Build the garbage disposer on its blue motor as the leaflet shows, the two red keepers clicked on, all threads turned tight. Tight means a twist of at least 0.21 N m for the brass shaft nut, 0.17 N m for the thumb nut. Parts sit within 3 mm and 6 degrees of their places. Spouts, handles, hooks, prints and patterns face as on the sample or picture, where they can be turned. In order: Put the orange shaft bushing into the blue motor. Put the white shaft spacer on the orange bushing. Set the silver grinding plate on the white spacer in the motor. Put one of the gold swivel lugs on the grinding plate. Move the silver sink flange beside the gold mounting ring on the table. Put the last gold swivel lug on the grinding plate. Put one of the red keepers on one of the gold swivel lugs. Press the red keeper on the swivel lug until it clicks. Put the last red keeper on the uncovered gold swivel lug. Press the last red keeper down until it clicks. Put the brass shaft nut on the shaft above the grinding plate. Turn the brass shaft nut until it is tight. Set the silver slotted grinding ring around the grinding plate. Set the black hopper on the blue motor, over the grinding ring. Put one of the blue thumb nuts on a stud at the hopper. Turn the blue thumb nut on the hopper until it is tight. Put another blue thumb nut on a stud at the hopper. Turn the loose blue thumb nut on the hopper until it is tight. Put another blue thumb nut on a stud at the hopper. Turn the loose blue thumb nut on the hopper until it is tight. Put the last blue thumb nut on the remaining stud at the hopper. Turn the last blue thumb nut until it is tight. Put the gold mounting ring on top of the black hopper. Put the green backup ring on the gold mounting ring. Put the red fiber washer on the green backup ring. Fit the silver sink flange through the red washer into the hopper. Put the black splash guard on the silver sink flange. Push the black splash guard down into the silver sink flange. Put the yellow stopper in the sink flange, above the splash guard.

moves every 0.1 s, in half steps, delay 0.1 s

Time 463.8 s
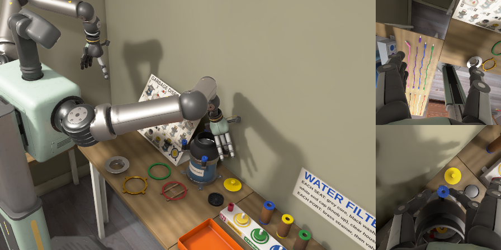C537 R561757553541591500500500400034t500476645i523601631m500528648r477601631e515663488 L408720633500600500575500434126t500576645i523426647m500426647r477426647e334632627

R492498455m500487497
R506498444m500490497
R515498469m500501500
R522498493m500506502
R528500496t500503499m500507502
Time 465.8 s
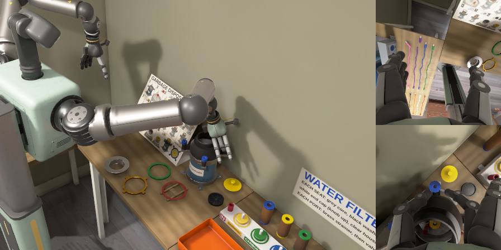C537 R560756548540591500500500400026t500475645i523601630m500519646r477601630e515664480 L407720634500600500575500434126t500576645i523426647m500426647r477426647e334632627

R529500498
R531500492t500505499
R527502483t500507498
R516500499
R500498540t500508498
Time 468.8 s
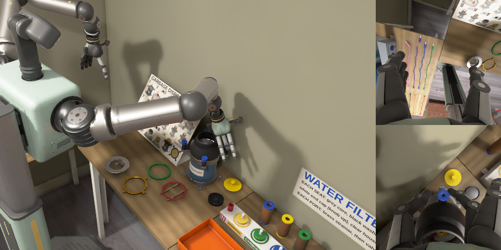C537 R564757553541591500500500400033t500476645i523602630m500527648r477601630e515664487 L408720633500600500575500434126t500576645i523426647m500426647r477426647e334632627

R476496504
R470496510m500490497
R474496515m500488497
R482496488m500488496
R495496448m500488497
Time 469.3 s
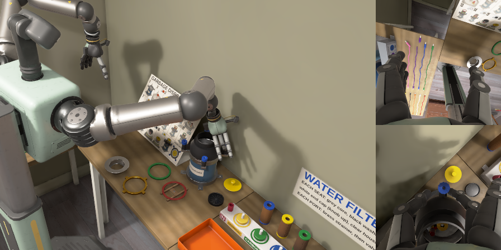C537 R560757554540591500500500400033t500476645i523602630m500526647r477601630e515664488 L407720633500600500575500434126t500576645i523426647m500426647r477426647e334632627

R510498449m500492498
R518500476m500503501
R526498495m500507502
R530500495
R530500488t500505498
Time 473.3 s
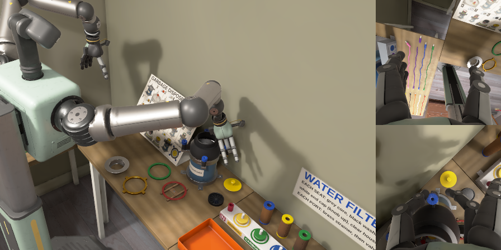C537 R566757547540591500500500400033t500472646i523601631m500522647r477601630e515665480 L407720634500600500575500434126t500576645i523426647m500426647r477426647e334632627

R484498556t500504499
R478498521t500500501
R483496499t500498501m500497499
R486496497
Rm500492498
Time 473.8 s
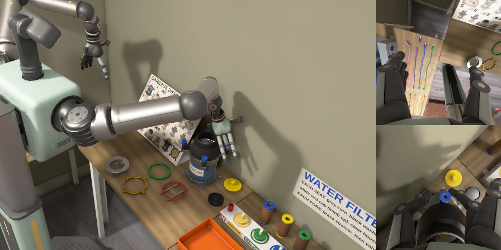C537 R565757554541591499500499400034t500477645i523601631m500529648r477601630e515664488 L408720634500600500575500434126t500576645i523426647m500426647r477426647e334632627

Rm500491498
Rm500490498
R486496504m500489497
R474496505m500488497
R472496511m500487497
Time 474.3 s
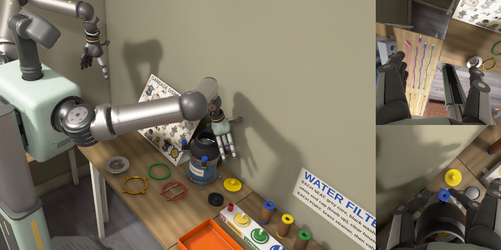C537 R564757553541591499500499400035t500476645i523601630m500528648r477601630e515664488 L408720633500600500575500434126t500576645i523426647m500426647r477426647e334632627

R472496516m500486497
R479496485m500484496
R490494444m500483495
R509496444
R518498476m500504501
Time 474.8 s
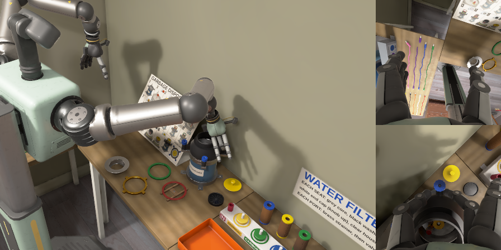C537 R559757549541591500500500400022t500476645i523601630m500516645r477601630e515664482 L407720634500600500575500434126t500576645i523426647m500426647r477426647e334632627

R526498495m500508503
R534500497t500503499m500509503
R536502486t500505499
R534502478t500507499
R514502510
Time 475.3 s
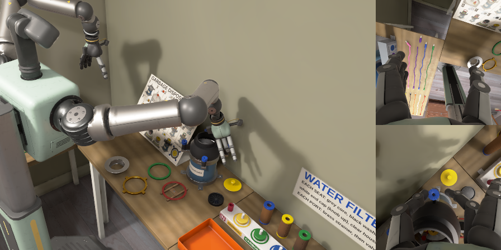C537 R565757547540591501501500400033t500470646i523601630m500521646r477601630e515665480 L407720634500600499575499434126t500576645i523426647m500426647r477426647e334632627

R497500554t500509498
R483496559
R476496525t500501500
R472498501t500498500
R468498499m500494499
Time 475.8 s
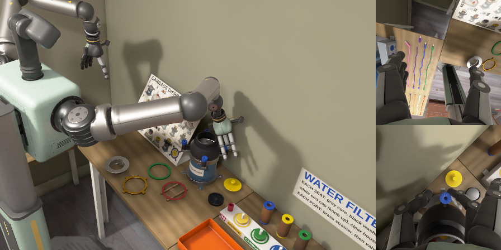C537 R565757554541591499500500400032t500478644i523601630m500528648r477601630e515665488 L408720634500600500575500434126t500576645i523426647m500426647r477426647e334632627

R468496506m500491498
R471496514m500489497e496490519
R482496498m500488497e498494501
R490496473m500487497
R511498465m500490498
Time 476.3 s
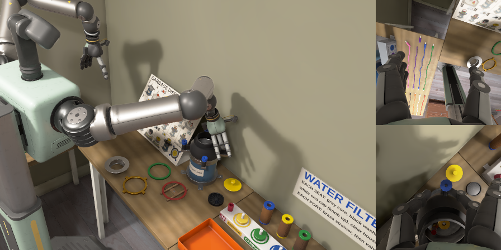C537 R559757554541591500500500400032t500476644i523601630m500525647r477601630e515664488 L407720633500600500575500434126t500576645i523426647m500426647r477426647e334632627

R527500480m500499500
R525498494499490503500m500504501
R509498499499476503500m500506501
R499496498499468503500m500504501e504514469
R497496495499468503500
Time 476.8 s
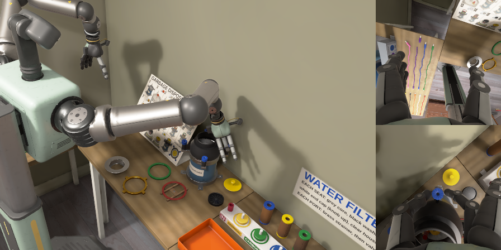C537 R563757550539592503508500400027t500476644i523602630m500521646r477601630e515664482 L408720633500600500575500434126t500576645i523426647m500426647r477426647e334633627

R500498496499468503500
R501496497500466504500
R499496498499466506500
R499498498499468503500
R499498498499478503500
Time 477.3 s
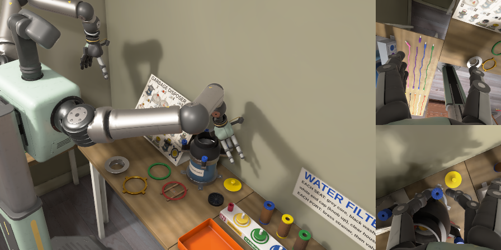C537 R563757550532594513538500408029t500476644i523602630m500523647r477601630e516667474 L407720633500600500575500434126t500576645i523426647m500426647r477426647e334632627

hold
hold
hold
Rt500502500i500501499m500497500
Rt500504500m500495500
hold
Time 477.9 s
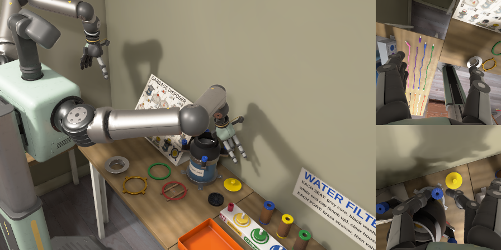C537 R563757550530594516547500412029t500476644i523601630m500522647r477601630e516667472 L407720633500600500575500434126t500576645i523426647m500426647r477426647e334632627

Rt500504501m500495500
Rt500500501m500499500r500501499
Rt500506498i500500499m500490496r500499500
Rt500515494i500498502m500478490r500497502
Rt500522490i500495504m500468483r500495504
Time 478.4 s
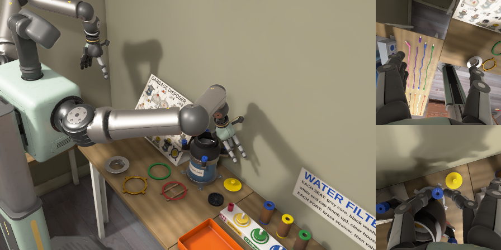C537 R563757550530594516547500412021t500479645i523600631m500517646r477600631e516667472 L407720633500600500575500434126t500576645i523426647m500426647r477426647e334632627

Ri500494505m500470484r500495504
Rt500523490i500493505m500469484r500496503
Ri500494504r500497502
Ri500495503
R497496499500506500500t500522490i500495503r500499500
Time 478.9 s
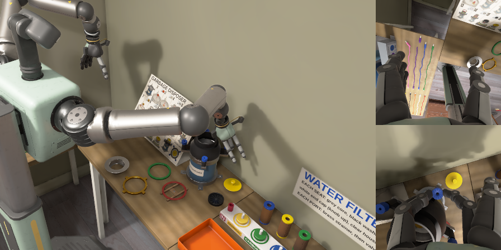C537 R563757550530594516547500412017t500480644i523590639m500515645r477589640e515667472 L407720633500600500575500434126t500576645i523426647m500426647r477426647e334632627

R497498499500520500500i500494504
R497498499500530500500
R496498500500534500500
R496498500500532500500
R497498499500522500500i500501499m500469483r500504497
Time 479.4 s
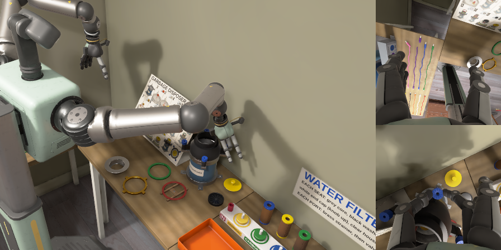C537 R563757550532594510530500404017t500480644i523584643m500515646r477584643e516667476 L407720633500600500575500434126t500576645i523426647m500426647r477426647e334632627

R497498499500516500500
R497498499500514500500
R497498499500512500500i500498501
R497498499500512500500
R497498499500514500500
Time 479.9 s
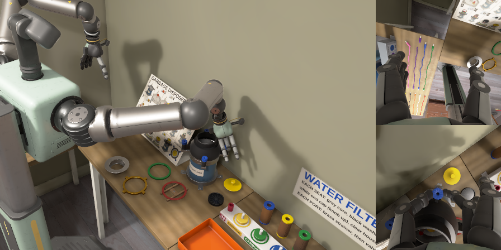C537 R563757550534594505515500401017t500481644i523585642m500515646r477584643e516667480 L407720633500600500575500434126t500576645i523426647m500426647r477426647e334632627

R497498499500514500500
R497498499500512500500
R497498499500512500500i500498501
R497498499502514499500
R497498499502514499500
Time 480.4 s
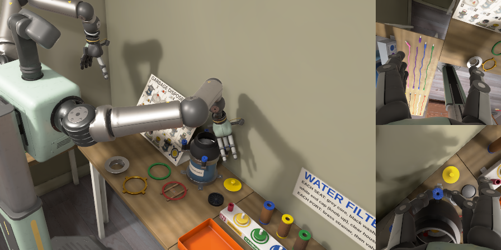C537 R563757550534594501504499400017t500481644i523583643m500515646r477583643e516667483 L407720633500600500575500434126t500576645i523426647m500426647r477426647e334632627

R497498499500500500500
hold
hold
hold
hold
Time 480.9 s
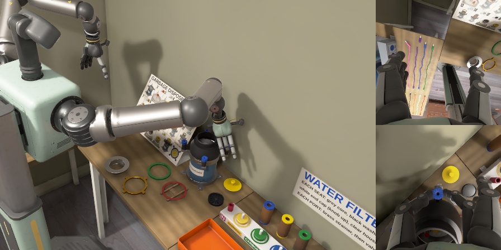C537 R563757550534594500502499400017t500481644i523581644m500515646r477583643e516667484 L407720633500600500575500434126t500576645i523426647m500426647r477426647e334632627

Rt500519492i500499500m500471485r500505497
Rt500509497m500486495r500502499
Rt500499500i500501500m500499500r500499500
Ri500501500m500501500r500499501
Rt500499500
Rt500499500r500498502
Rt500498500i500504498m500502500r500503499
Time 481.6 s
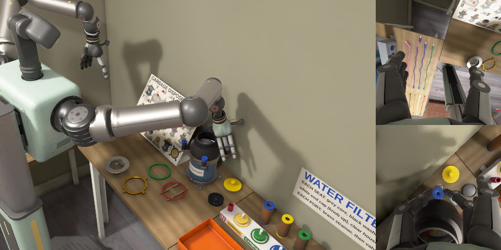C537 R563757550534594500502500400021t500479644i523582644m500518647r477584643e516667484 L407720633500600500575500434126t500576645i523426647m500426647r477426647e334632627

Rt500496500m500503500r500503498
Ri500503498m500504499
Rt500498500i500505497m500503500r500506496
Ri500509494r500511493
Rt500501500i500513490r500511492
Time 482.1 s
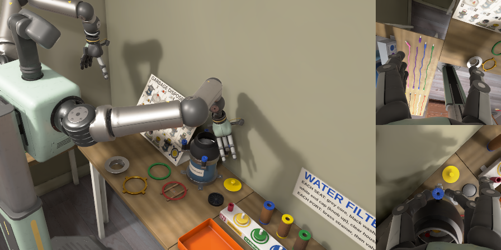C537 R563757550534594500502500400028t500475644i523586642m500521646r477587641e516667484 L407720633500600500575500434126t500576645i523426647m500426647r477426647e334632627

Ri500512491r500510492
Ri500509492r500508494
Ri500506495
Rt500500501r500504497
R499486498
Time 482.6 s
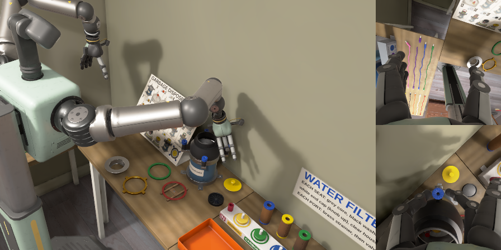C537 R563757550534594500502500400028t500476644i523600632m500522646r477601631e516667484 L407720633500600500575500434126t500576645i523426647m500426647r477426647e334632627

R496468498
R488450496i500504496
R474438493
R453432490e489456483
R431430482e485444476
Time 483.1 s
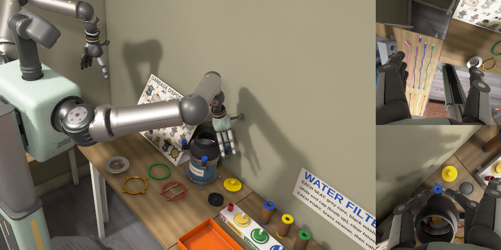C537 R560746549534594501502500400029t500476645i523600632m500522647r477602630e514660480 L408720633500600500575500434126t500576645i523426647m500426647r477426647e334632627

R414442477499500503500e481442474
R403464472498500508500e480448477
R398492471499500513500e488472477
R399514472499500513500e495492482
R403532475500502514500e495492489
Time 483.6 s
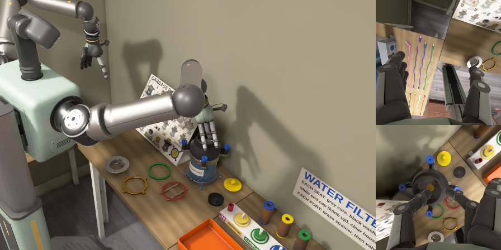C537 R538737544530595501502500400029t500476645i523600632m500522647r477602630e511650473 L407720633500600500575500434126t500576645i523426647m500426647r477426647e334632627

R404542476498502516500e500498496
R405546478500500514500e504512500
R403552479500500514500e508520502
R409554480500502514500e509522506
R412556481500502514500e512532511
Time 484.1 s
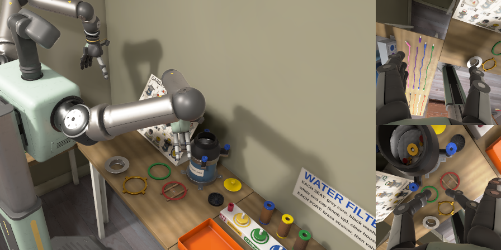C537 R512748537519598500501500400029t500476645i523600632m500522647r477602630e511651470 L407720633500600500575500434126t500576645i523426647m500426647r477426647e334632627

R413556483500500514500
R411560484500500514500
R412562485500500514500
R415560486501500513500
R415562486502502511500e513552535
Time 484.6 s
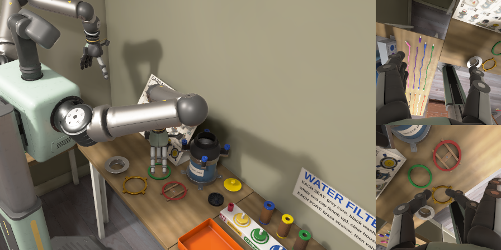C537 R488764533506600499500499400029t500476645i523600632m500522647r477602630e514660475 L407720633500600500575500434126t500576645i523426647m500426647r477426647e334632627

R415564486500502507500e512558552
R419566488
R430564491e504562562
R450558492e501566542
R475544495
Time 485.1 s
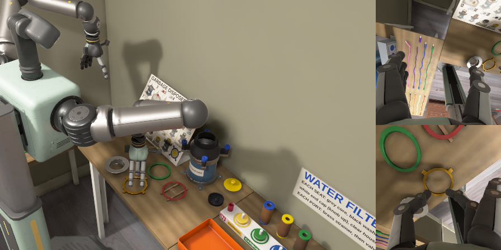C537 R467782530501600500499500400029t500476645i523600632m500522647r477602630e516674490 L407720633500600500575500434126t500576645i523426647m500426647r477426647e334632627

R491524497
hold
R499502498
hold
hold
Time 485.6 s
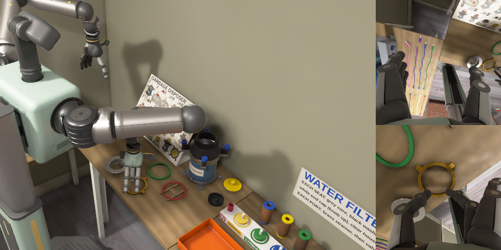C537 R464788529500600500499500400029t500476645i523600632m500522647r477602630e516681493 L407720633500600500575500434126t500576645i523426647m500426647r477426647e334633627

hold
hold
R501498497
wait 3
Rt500499500i500502498m500502500
Rt500490503i500498502m500511503r500496504
Rt500473505i500492506m500523504r500486510
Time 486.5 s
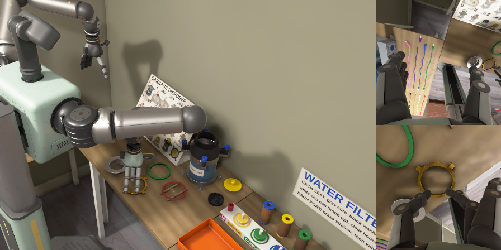C537 R464788529500600500499500400029t500476645i523599632m500522647r477602630e516681493 L407720634500600500575500434126t500576645i523426647m500426647r477426647e334633627

Rt500459502i500484511m500540502r500478514
Rt500456497i500478512m500540498r500481512
Rt500470496m500527497r500484508
Rt500483495i500489504m500515496
Rt500492497
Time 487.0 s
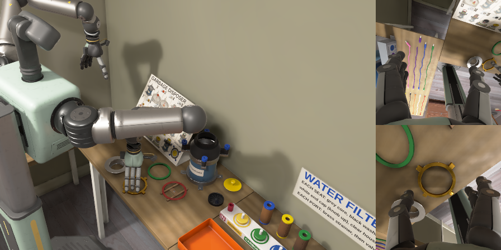C537 R464788529500600500499500400118t500432648i523578645m500567649r477580645e516681493 L407720634500600500575500434126t500576645i523426647m500426647r477426647e334633627

Rt500496498
R500504500t500500499i500498500m500499499r500497500
R500520500t500501500m500499500r500499500
R498538501t500508503i500495502m500496502r500496502
R499548503501502502500t500501500i500498500m500498500r500499500
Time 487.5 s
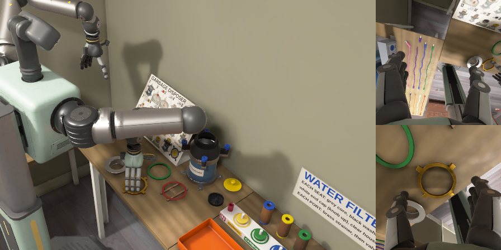C537 R464790529501600500500500400126t500426645i523572647m500572647r477572647e516682493 L407720633500600500575500434126t500576645i523426647m500426647r477426647e334633627

R501548502t500503501i500498501m500498501r500498501e498544494
R500538500t500509502i500495501m500495501r500495501e497542492
R499526498t500497498i500501499m500502499r500502499e498530494
R499514498t500497498i500502499r500501499e500516496
Rt500502500i500499500m500499500r500499500e501508494
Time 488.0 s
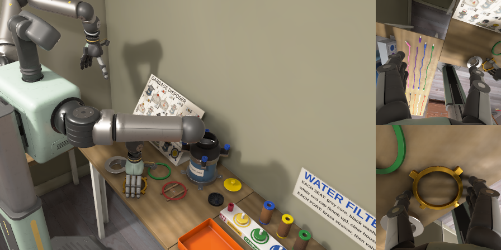C537 R464802530500600500499500400117t500433647i523567648m500568648r477569648e516692493 L407720633500600500575500434126t500576645i523426647m500426647r477426647e334633627

hold
hold
Rt500506501i500496501m500496501r500497501
Rt500510502i500494501m500494501r500494501
Rt500511502i500493501m500494501r500494501
Rm500494501r500494501
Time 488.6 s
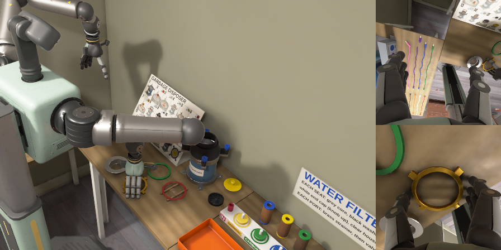C537 R464802530500600500499500400114t500435647i523567648m500567648r477568648e516693492 L407720633500600500575500434126t500576645i523426647m500426647r477426647e334633627

Rt500509501i500495501m500495501
Ri500495501m500495501r500496501
Rt500508500r500496500
Ri500495500m500495500r500496500
R499500498t500507500i500495500m500495500r500496500
